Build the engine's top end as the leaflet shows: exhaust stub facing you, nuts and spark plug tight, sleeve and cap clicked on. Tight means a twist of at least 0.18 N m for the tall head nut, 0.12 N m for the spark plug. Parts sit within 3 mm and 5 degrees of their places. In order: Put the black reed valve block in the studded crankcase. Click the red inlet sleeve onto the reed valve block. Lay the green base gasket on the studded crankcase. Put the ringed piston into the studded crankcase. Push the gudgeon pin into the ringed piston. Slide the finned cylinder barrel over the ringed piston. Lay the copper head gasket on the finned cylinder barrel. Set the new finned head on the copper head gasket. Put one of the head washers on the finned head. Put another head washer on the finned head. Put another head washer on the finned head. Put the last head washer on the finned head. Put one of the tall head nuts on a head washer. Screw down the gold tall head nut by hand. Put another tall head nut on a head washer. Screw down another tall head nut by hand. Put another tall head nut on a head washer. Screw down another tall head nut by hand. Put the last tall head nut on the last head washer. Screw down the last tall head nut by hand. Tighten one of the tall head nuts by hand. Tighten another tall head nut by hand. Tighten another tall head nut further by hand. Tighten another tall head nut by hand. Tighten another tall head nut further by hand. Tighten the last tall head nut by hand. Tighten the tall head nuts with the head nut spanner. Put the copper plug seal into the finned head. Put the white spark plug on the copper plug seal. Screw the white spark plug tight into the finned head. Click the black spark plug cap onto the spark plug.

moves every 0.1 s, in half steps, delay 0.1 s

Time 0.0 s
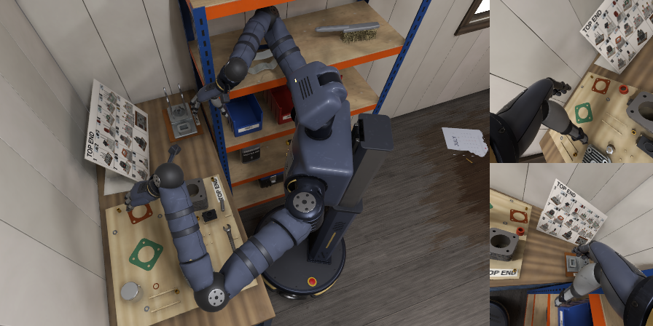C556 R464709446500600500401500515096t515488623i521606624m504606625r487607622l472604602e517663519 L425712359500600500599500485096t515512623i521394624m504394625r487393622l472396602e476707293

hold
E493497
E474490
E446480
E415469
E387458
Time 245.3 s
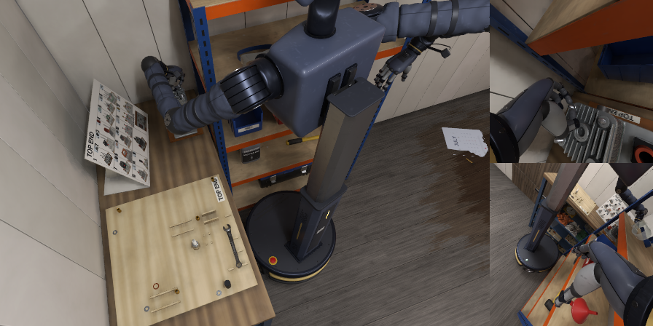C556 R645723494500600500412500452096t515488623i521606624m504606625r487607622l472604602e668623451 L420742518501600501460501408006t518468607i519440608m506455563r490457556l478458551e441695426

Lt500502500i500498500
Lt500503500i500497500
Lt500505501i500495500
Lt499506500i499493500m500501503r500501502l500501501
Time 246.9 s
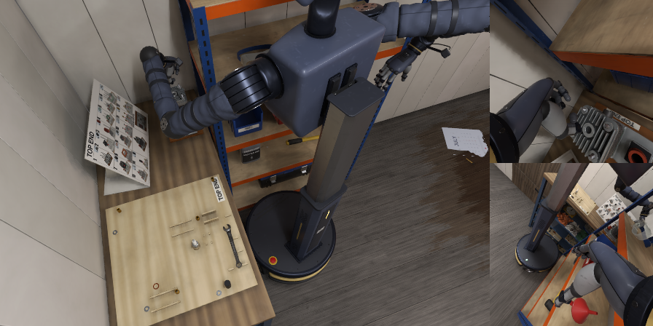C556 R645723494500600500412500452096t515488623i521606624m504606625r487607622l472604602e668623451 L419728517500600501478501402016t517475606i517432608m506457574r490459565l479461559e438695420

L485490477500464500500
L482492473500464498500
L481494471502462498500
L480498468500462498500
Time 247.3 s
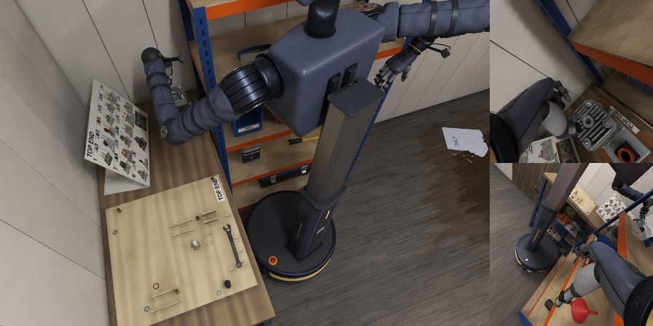C556 R645723494500600500412500452096t515488623i521606624m504606625r487607622l472604602e668623451 L415725511501600502510501401016t517475606i517432608m506457574r490460566l479461559e439697414

L478500466500464498500e510516473
L478504464500464498500
L479506462502464498500
L476506458502462498500
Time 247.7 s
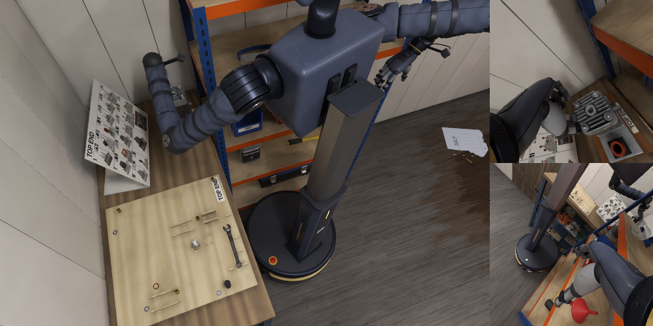C556 R645723494500600500412500452096t515488623i521606624m504606625r487607622l472604602e668623451 L411725504502600502538501407016t517475606i517432608m506457574r490460566l479461559e441700407

L477510454500462498500
L477512452500464498500
L476512450502464498500
L478512448503464497500
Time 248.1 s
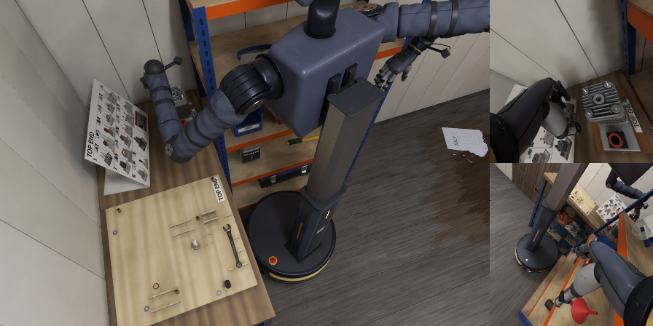C556 R645723494500600500412500452096t515488623i521606624m504606625r487607622l472604602e668623451 L406727494503600504562501422016t517475606i517432608m506457574r490460566l479461559e444703400

L479514445503464497500
L480514441503462497500
L480516437503462497500
L481516433503464497500
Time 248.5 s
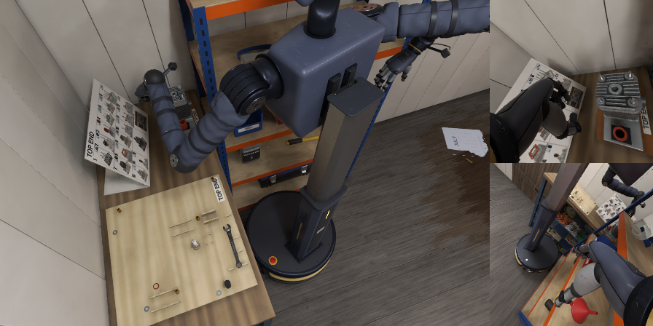C556 R645723494500600500412500452096t515488623i521606624m504606625r487607622l472604602e668623451 L401729482504600508582502442016t517475606i517432608m506457574r490460566l479461559e448706392

L484516428503464497500
L484516422505464497500
L485516417506464499500
L486514413508464498500
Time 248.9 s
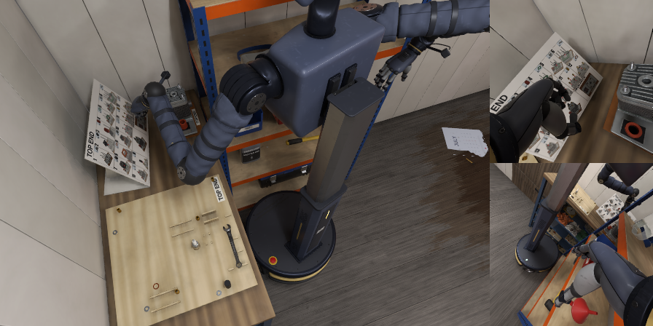C556 R645723494500600500412500452096t515488623i521606624m504606625r487607622l472604602e668623451 L397733466503599513594501467016t517475606i517432608m506457574r490460566l479461559e455708382

L489514408508464498500
L491512404508464498500
L492512399510464500500
L491510395510464500500
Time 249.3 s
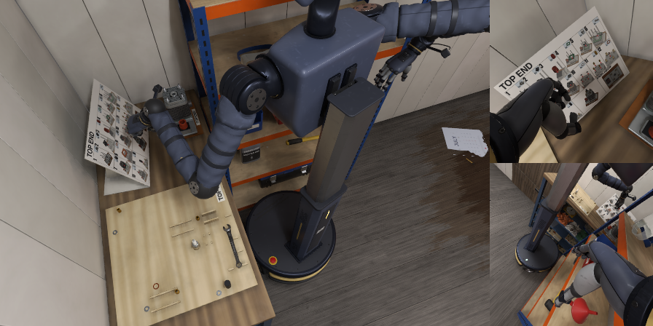C556 R645723494500600500412500452096t515488623i521606624m504606625r487607622l472604602e668623451 L395736446500598520600502494016t517475606i517432608m506457574r490460566l479461559e465710371

L491510395508464500500
L489510398509464502500
L488512400507464503500
L484514403507464503500
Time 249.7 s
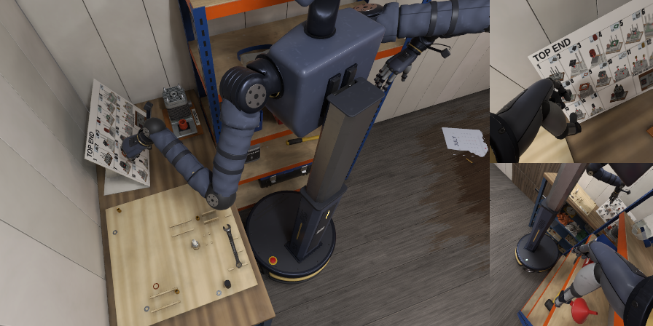C556 R645723494500600500412500452096t515488623i521606624m504606625r487607622l472604602e668623451 L393738424493596527598502521016t517475606i517432608m506457574r490460566l479461559e479711363

L481516408507464503500e539502489
L478518413505464503500e530504497
L477518417505464503500e522508507
L476520421505462503500e516510515
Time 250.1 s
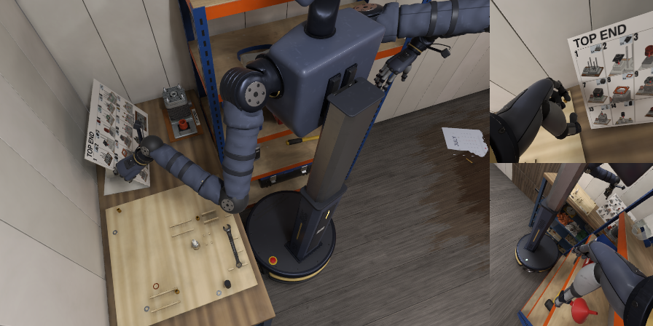C556 R645723494500600500412500452096t515488623i521606624m504606625r487607622l472604602e668623451 L389741403483594529588502547016t517475606i517432608m506457574r490460566l479461559e488711361

L473522426503462503500e506512519
L470526433503462503500e497512525
L469528437503462503500
L470530439501464504500
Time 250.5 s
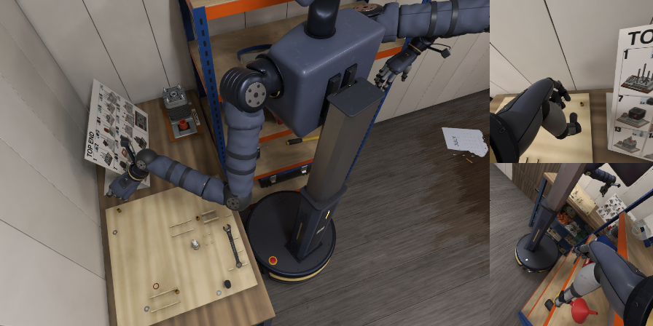C556 R645723494500600500412500452096t515488623i521606624m504606625r487607622l472604602e668623451 L383746387473593526572501570016t517475606i517432608m506457574r490460566l479461559e489713364

L470532441500464502500
L469534445500462502500
L468538450500462502500
L469544456498462502500
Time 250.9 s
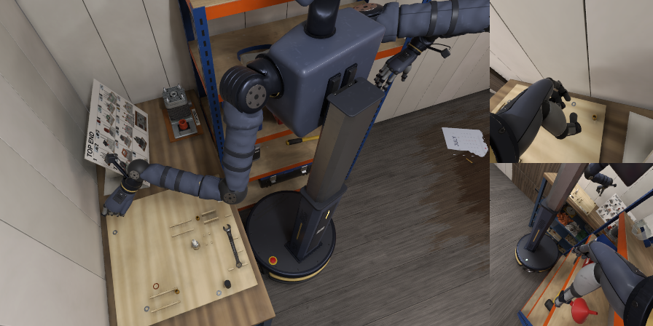C556 R645723494500600500412500452096t515488623i521606624m504606625r487607622l472604602e668623451 L376753374465592519550501587016t517475606i517432608m506457574r490460566l479461559e485716372

L473546463498464502500e462504533
L479546470498468502500
L483544479500474502500
L489540486500478500500
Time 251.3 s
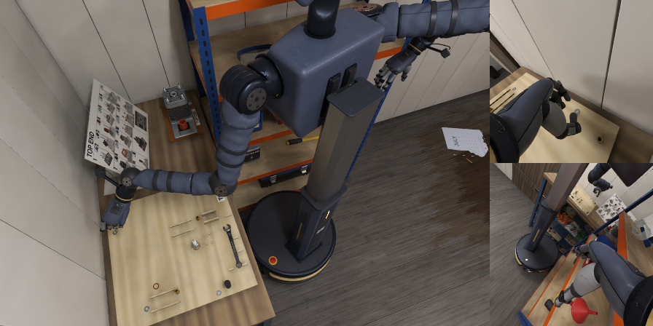C556 R645723494500600500412500452096t515488623i521606624m504606625r487607622l472604602e668624451 L370763365460591509525502597016t517475606i517432608m506457574r490460566l479461559e477717379

L494528493500484500500
L498512498
hold
hold
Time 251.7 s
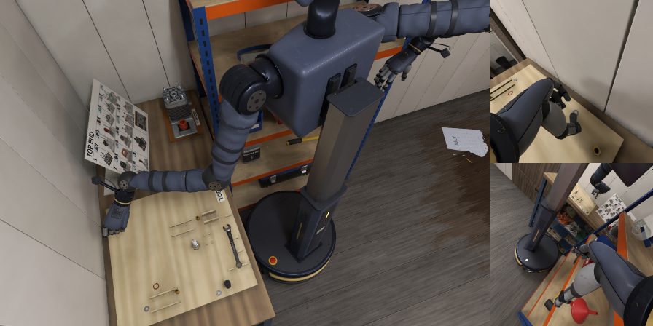C556 R645723494500600500412500452096t515488623i521606624m504606625r487607622l472604602e668623451 L369769362459591504514501599016t517475606i517432608m506457574r490460566l479461559e473717383

hold
hold
hold
L495520495497500486500
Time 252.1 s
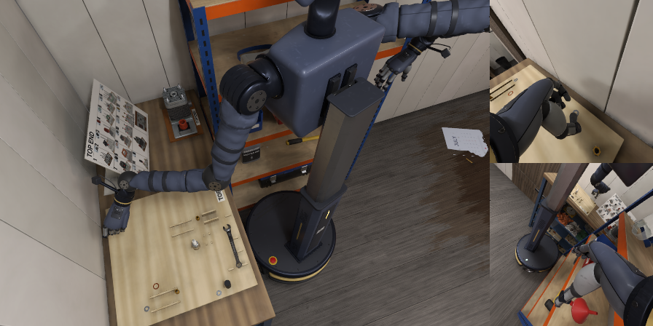C556 R645723494500600500412500452096t515488623i521606624m504606625r487607622l472604602e668623451 L369769362459591504514502599016t517475606i517432608m506457574r490460566l479461559e473717383

L492538492495500477500
L490544494495500479500
L495548495496500484500
L497542497
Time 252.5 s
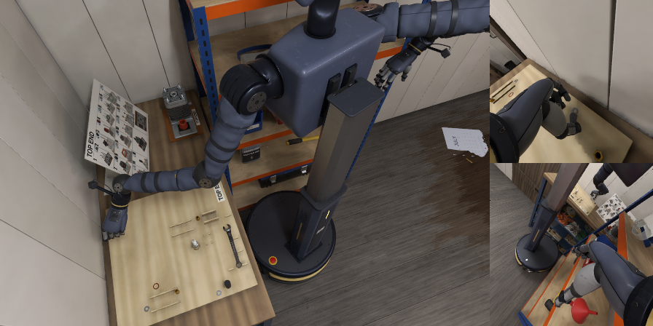C556 R645723494500600500412500452096t515488623i521606624m504606625r487607622l472604602e668623451 L368777361472596502514502599016t517475606i517432608m506457574r490460566l479461559e465714385

L500530498500500498500
L502514502
L502504500
hold
